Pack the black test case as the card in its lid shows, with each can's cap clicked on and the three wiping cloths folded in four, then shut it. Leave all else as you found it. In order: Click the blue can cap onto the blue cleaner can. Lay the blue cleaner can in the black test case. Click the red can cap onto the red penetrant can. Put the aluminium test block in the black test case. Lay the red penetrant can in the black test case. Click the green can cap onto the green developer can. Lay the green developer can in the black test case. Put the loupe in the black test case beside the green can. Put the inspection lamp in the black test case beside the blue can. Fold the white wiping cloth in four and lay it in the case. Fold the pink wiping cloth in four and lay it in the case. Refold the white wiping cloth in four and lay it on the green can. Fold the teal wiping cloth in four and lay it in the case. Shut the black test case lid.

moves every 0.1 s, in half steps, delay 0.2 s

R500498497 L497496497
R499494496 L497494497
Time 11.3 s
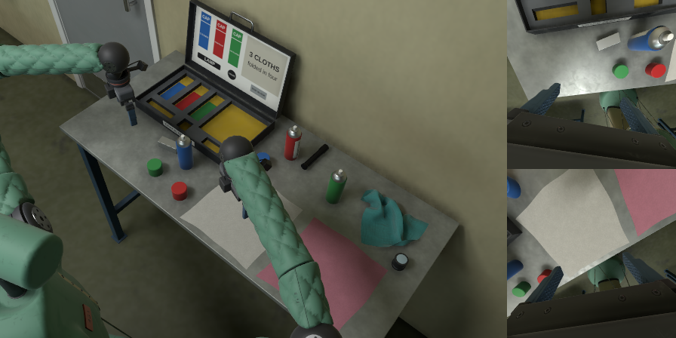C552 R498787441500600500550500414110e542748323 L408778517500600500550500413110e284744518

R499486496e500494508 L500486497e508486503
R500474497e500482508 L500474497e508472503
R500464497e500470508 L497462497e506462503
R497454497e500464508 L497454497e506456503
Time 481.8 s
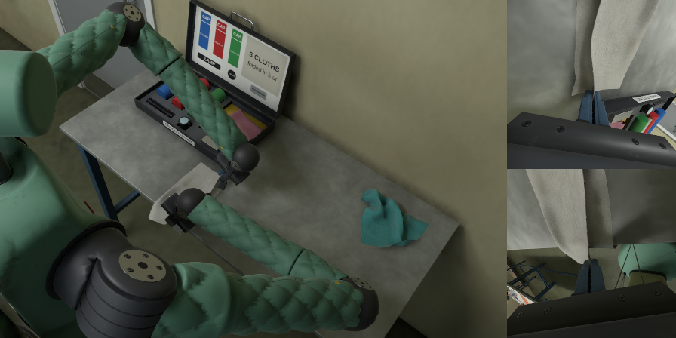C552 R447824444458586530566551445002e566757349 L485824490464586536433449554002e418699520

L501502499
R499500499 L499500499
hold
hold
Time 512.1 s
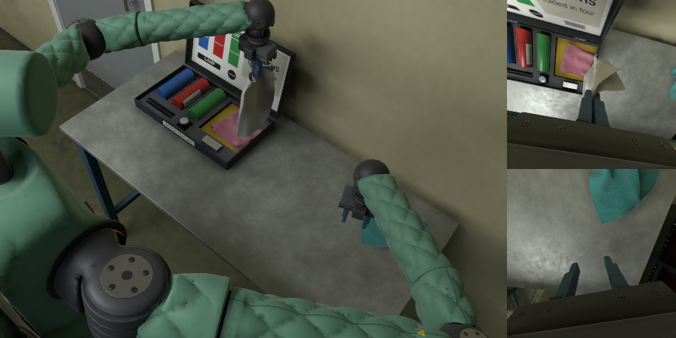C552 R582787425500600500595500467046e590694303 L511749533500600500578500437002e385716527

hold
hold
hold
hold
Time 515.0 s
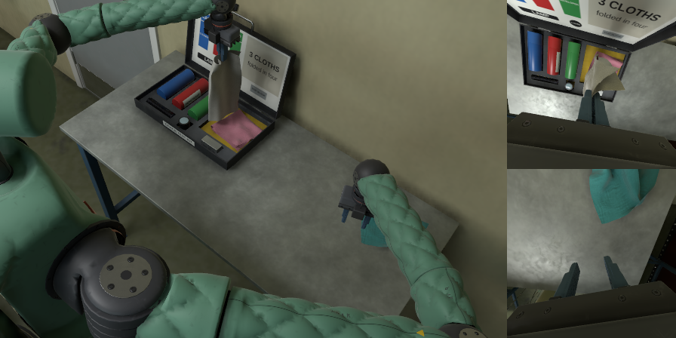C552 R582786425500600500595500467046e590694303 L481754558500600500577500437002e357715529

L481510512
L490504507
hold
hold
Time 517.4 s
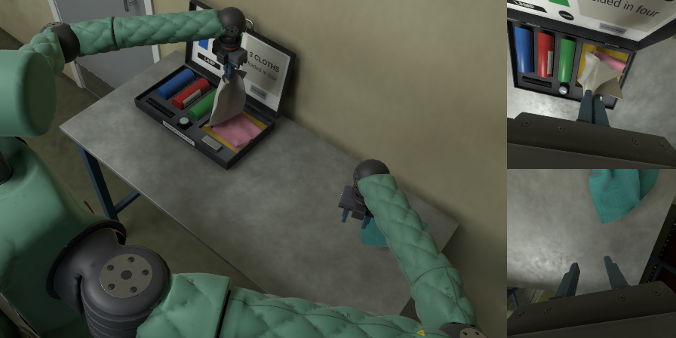C552 R582787425500600500595500467046e590694303 L489769551496600503577506437002e366721527

L519524482
L519526479
L519526479
L519526482
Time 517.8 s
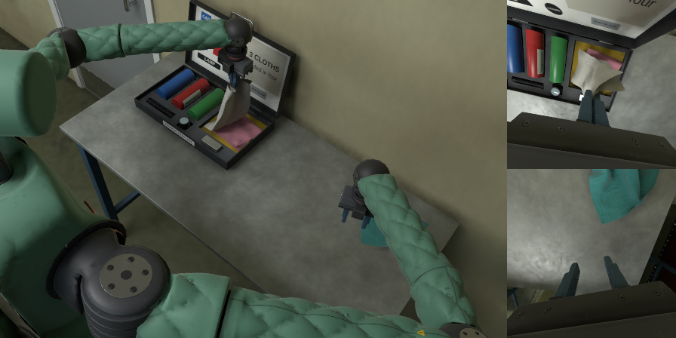C552 R582787425500600500595500467046e590694303 L494776547496600503577506437002e371725526

L519526482e537512493
L518526481
L518524481
L519526482
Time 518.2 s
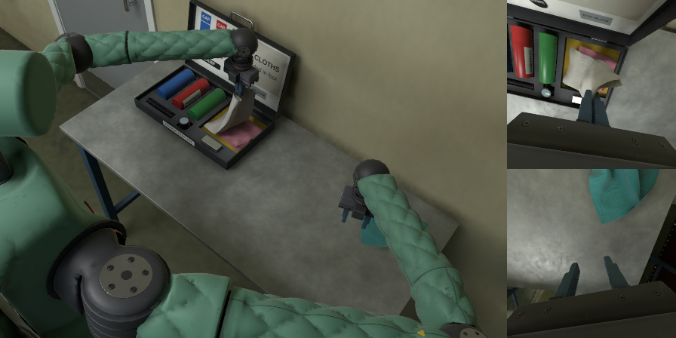C552 R582787425500600500595500467046e590694303 L499782543496600503577506437002e375727524

L519526482
L517522484
L515518486
L510514488
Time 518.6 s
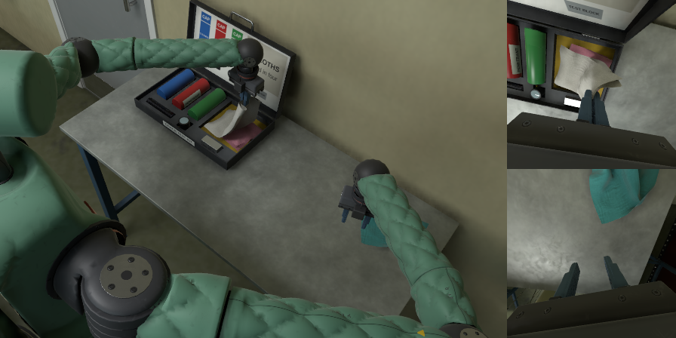C552 R582787425500600500595500467046e590694303 L503788539496600503577506437002e379731523

L506508492
L502502496
hold
L496498498
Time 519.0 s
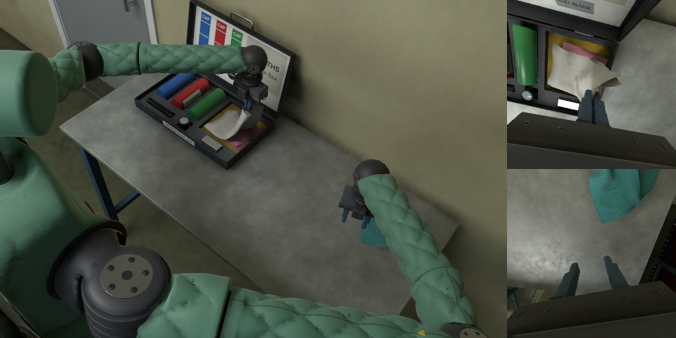C552 R582787425500600500595500467046e590694303 L506791537496600504577506437002e381732522

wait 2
L496502501499500499500
L496508501
L493516501497500497500
L491522503496500496500
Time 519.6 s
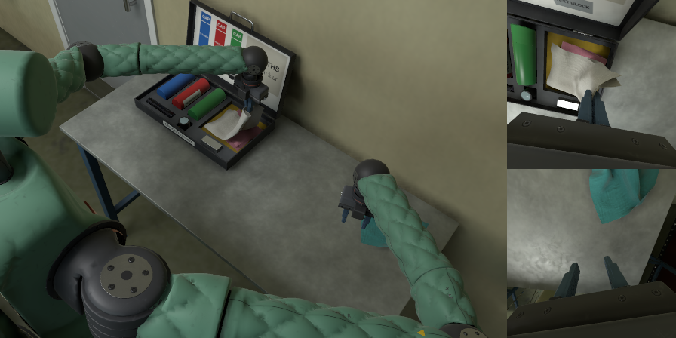C552 R582787425500600500595500467046e590694303 L506792537496600503577505437002e381733522

L487526507496498493500
L484526509495498491500
L481524512493500490500
L478522515492500488500
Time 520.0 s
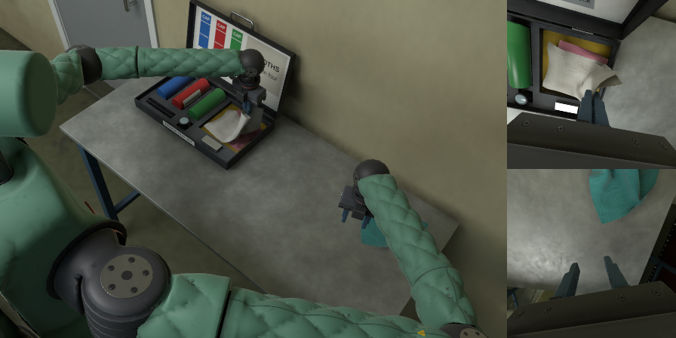C552 R582787425500600500595500467046e590694303 L504797538500600500578500437002e377736521

L477518516490500487500e482512495
L474518516489500488500e482512495
L474516516490500487500e482514495
L474516516490500487500
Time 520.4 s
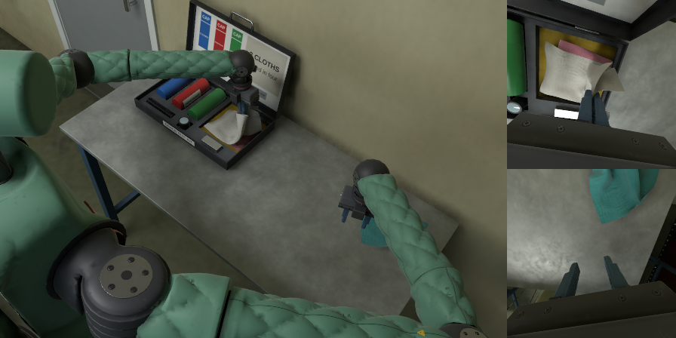C552 R582786425500600500595500467046e590694303 L500802541508600494577490437002e370738520

L476516515492500488500
L475516518492500488500
L476518515490500490500
L476518515490500490500
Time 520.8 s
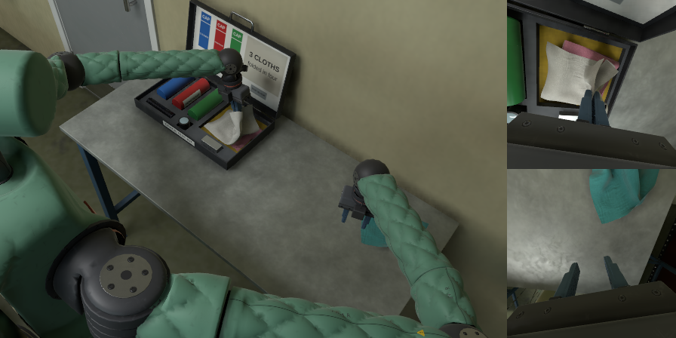C552 R582786425500600500595500467046e590694303 L495806545516598487576479438002e363741519

L474518516492500488500
L474518516493500490500
L474520516493500490500
L477518516493500490500
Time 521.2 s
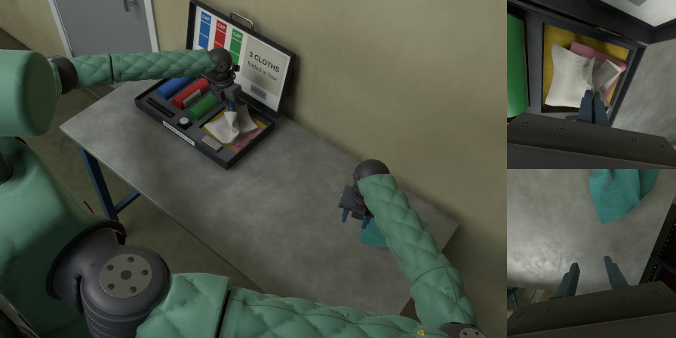C552 R582787425500600500595500467046e590694303 L491811548523595481574470440002e357744518

L476520515492500491500
L476516515492500491500
L477516513495500491500
L480514514496500493500
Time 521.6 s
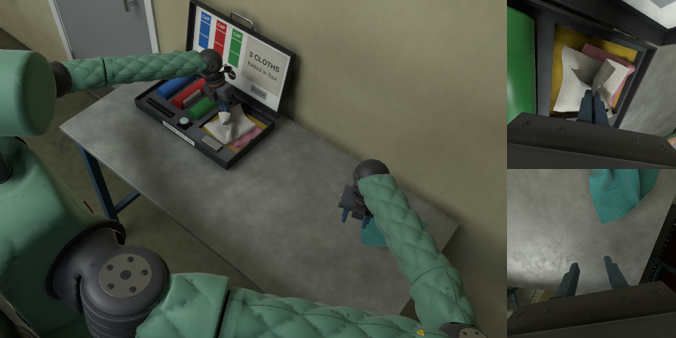C552 R582786425500600500595500467046e590694303 L486815552529592475572462441002e353747516

L484510509497500494500
L489506505497500497500
hold
hold
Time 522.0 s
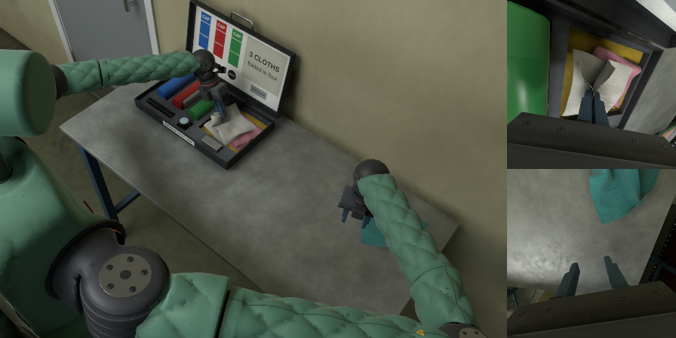C552 R582786425500600500595500467046e590694303 L483818554533590473570457443002e350748515

hold
hold
hold
L497498500499500499500
L496500501497500497500
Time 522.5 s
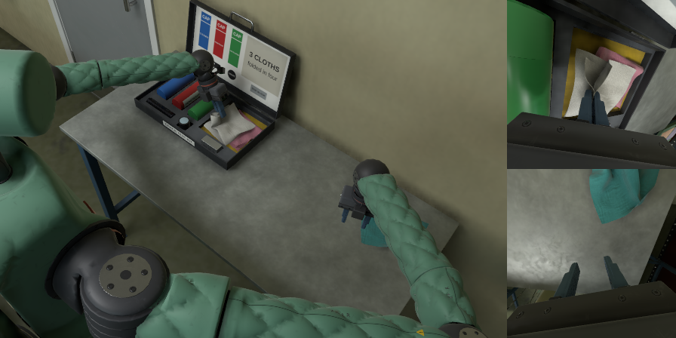C552 R582787425500600500595500467046e590694303 L482818555533590472570457443002e350748515

L494504503499498496500
L494506503499498496500
L494504503497500497500
L497500503497500497500
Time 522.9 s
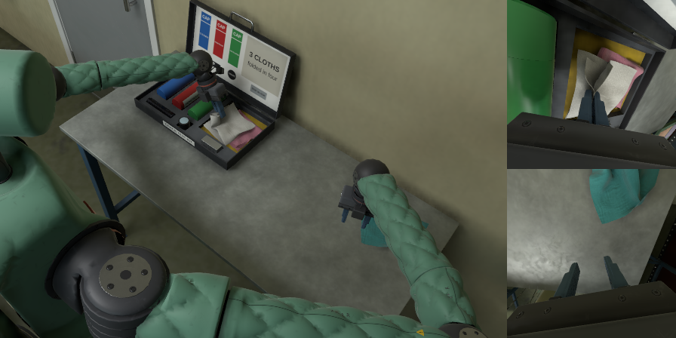C552 R582787425500600500595500467046e590694303 L482820555536589471569454444002e350749514

hold
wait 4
L497498500500500500516
hold
hold
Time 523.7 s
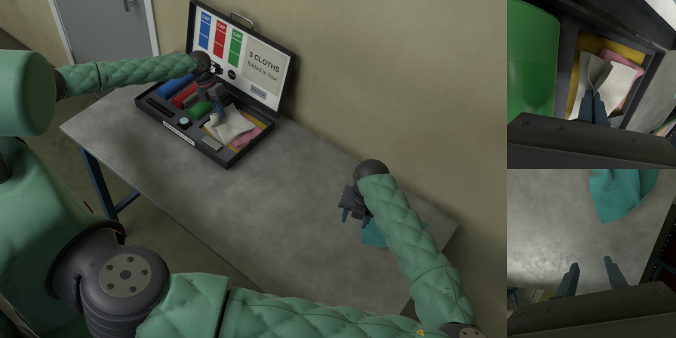C552 R582786425500600500595500467046e590694303 L482820556537588470569453445002e350750514

hold
hold
hold
hold
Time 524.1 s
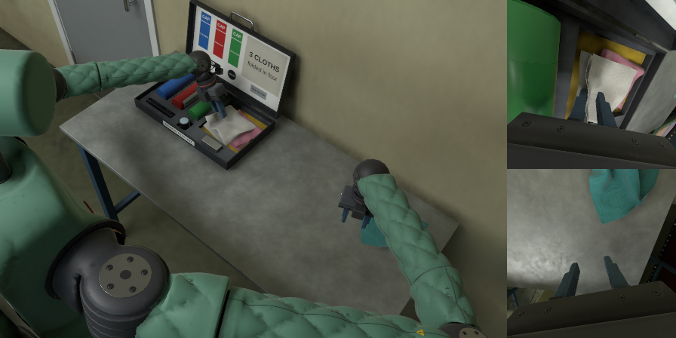C552 R582786425500600500595500467046e590694303 L482820556536588470569453445018e350750514

hold
L493496501
L487496507
L481488512
L478478515e504488507
L477466516
L481460512
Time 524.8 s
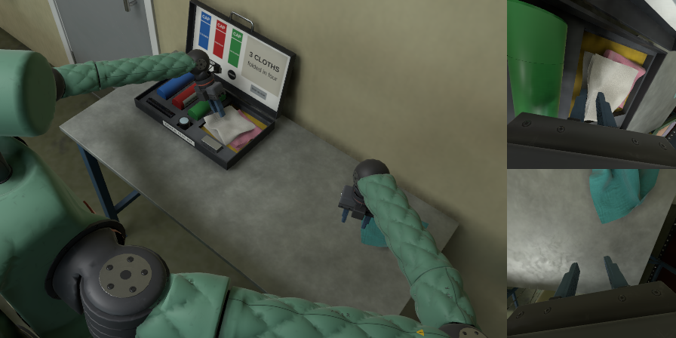C552 R582787425500600500595500467046e590694303 L479819558537588470569453445018e348748514

L489458505
L496462501
L497472500
hold
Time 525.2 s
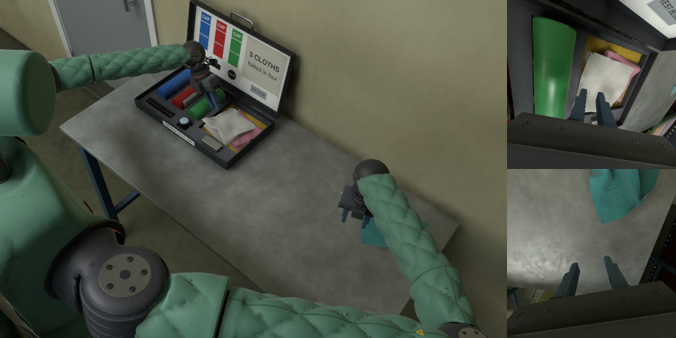C552 R582786425500600500595500467046e590694303 L476811560537588470569453445018e345745516

hold
hold
R501500501500506500500 L499496499
R506504503500512500500
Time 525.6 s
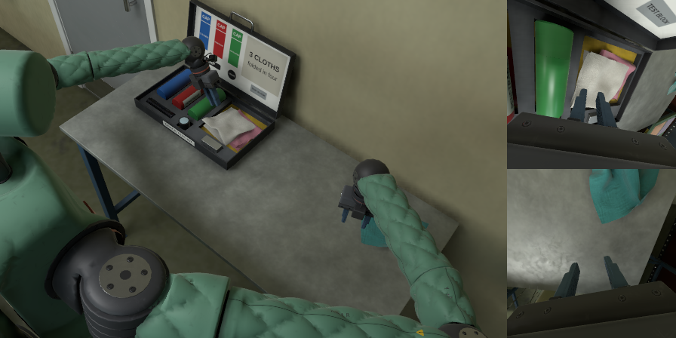C552 R582787425500600500595500467046e590694303 L476809560537588470569453445018e345744516

R510510505500518500500
R513514507500524500500
R518518510500530500500
R519520512500534500500
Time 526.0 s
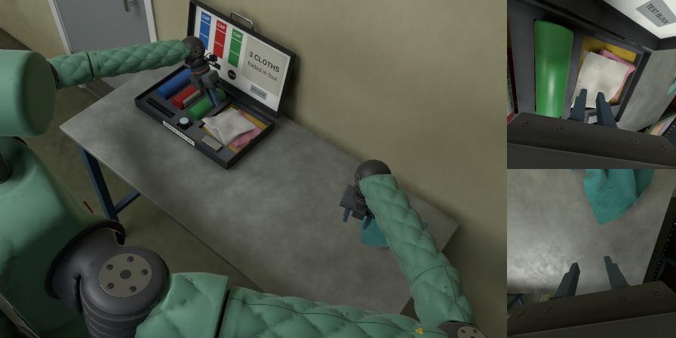C552 R584789426500600500590500456046e590696304 L476809560537588470569453445018e345744516

R519522512500536500500
R521522511500534500500
R521520511500534500500e502510534
R519520512501536499500
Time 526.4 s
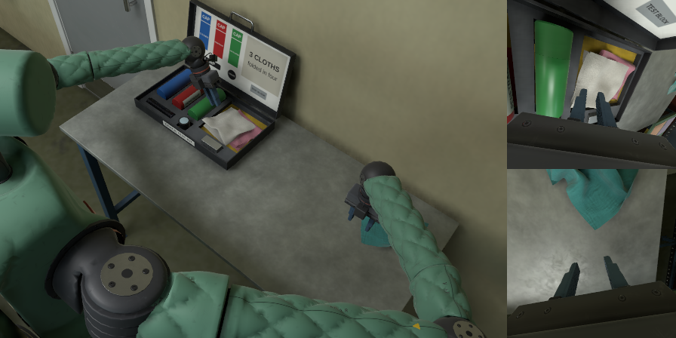C552 R589794429500600500576500435046e590699308 L477809560536588470569453445018e345744516

R519522512501536499500
R519522512500536500500
R520522509500536500500
R518524510500536500500
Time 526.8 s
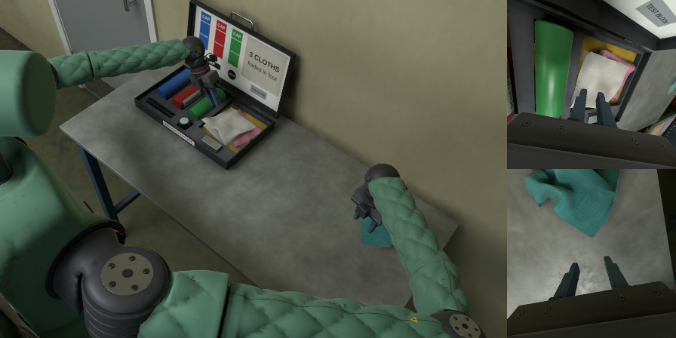C552 R594799431500600500556500417046e590701311 L476809560537588470569453445018e345744516

R518526510500536500500
R517528512500534500500
R518532510501534499500
R517534512501534499500e496524539
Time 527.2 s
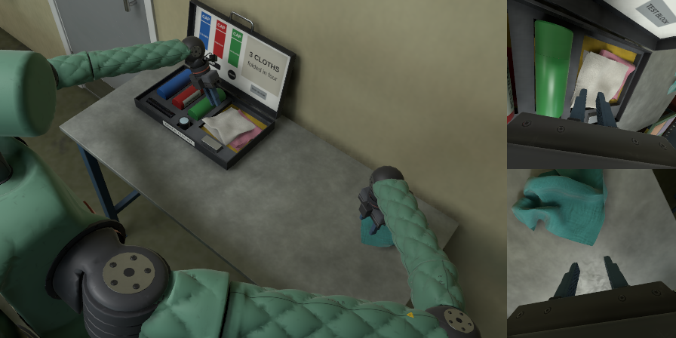C552 R598806434499600500533500405046e590705315 L476809560536588470569453445018e344744516

R515536510500536500500e496522542
R514536512500536500500
R515536510499536499500
R514536512500534500500
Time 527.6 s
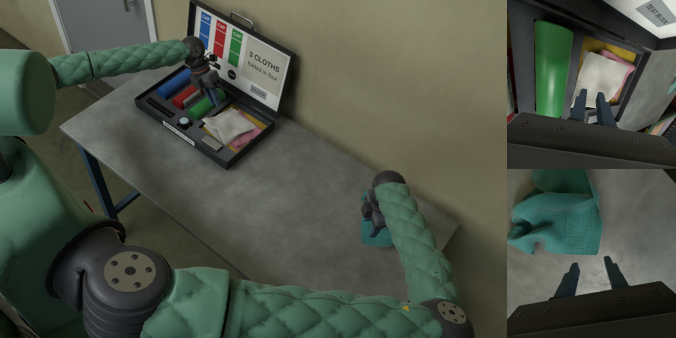C552 R602814437499600500507500400046e589708319 L476809560537588470569453445018e345744516

R512536510501532499500
R511530506501528499500
R507522504500522500500
R504514502500514500500
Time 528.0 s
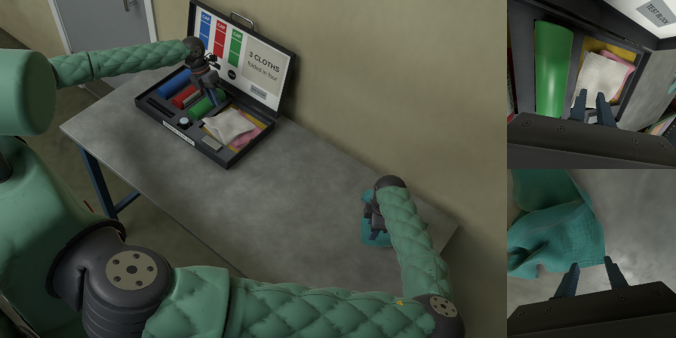C552 R605822439500600500484500401046e588713324 L476809560536588470569453445018e344744516

R501504501
hold
hold
hold
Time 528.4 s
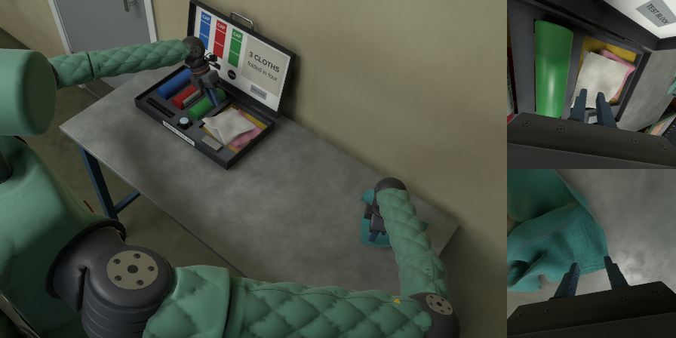C552 R605824440500600500477500403046e588715325 L476809560537588470569453445018e344744516

hold
hold
hold
R500496497
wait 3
R499502499
R499510499500502500500
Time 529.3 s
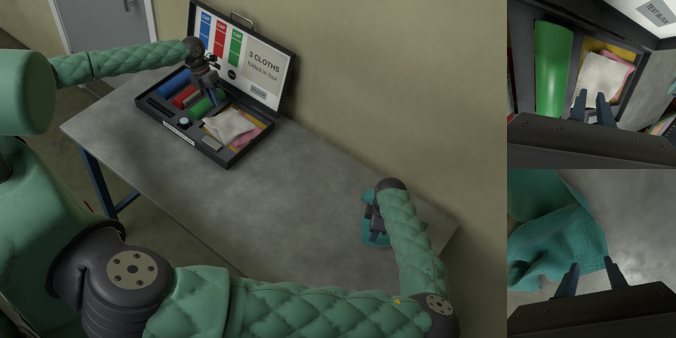C552 R606824439500600500478500403046e588714325 L476809560537588470569453445018e344744516

R497516500e496510531
R497520500e495514530
R497518500
R499512499499500499500
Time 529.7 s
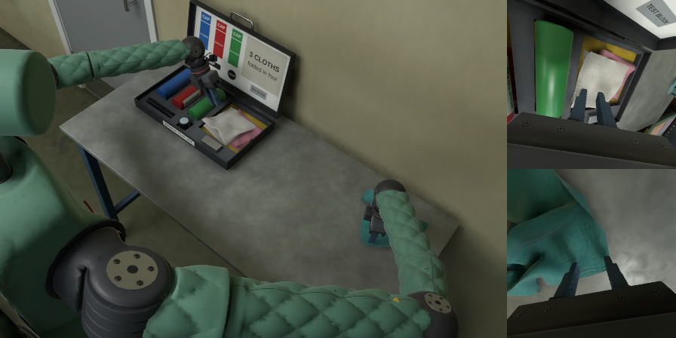C552 R606827440500600500477500403046e588715326 L476809560537588470569453445018e344744516

R499504499
hold
hold
L499498499
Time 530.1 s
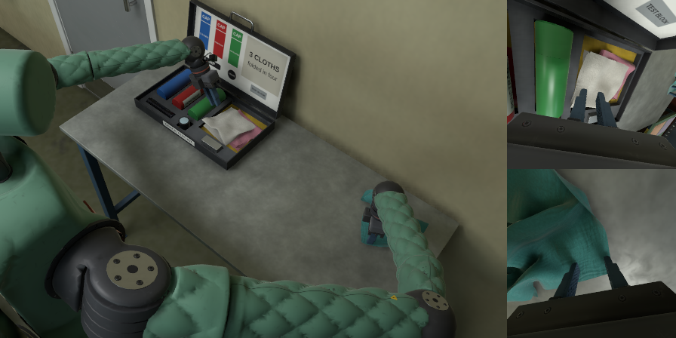C552 R606829440500600500477500403046e587716327 L476809560537588470569453445018e344744516

R499502499500500500497
R497502497500500500508
R497502497
R497502497500500500497
hold
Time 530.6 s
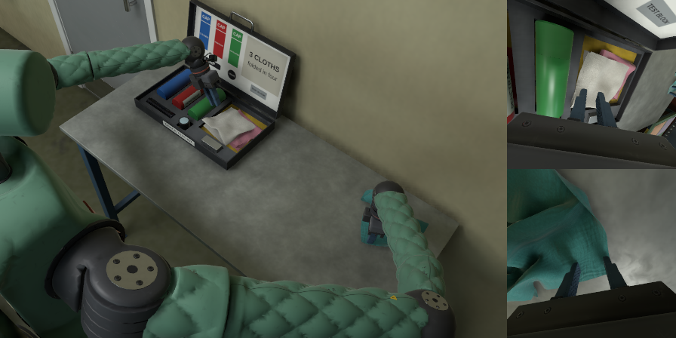C552 R606829440500600500477500403044e587716327 L476809560537588470569453445018e345744516

R497502497500500500497
hold
R499502496500500500497
hold
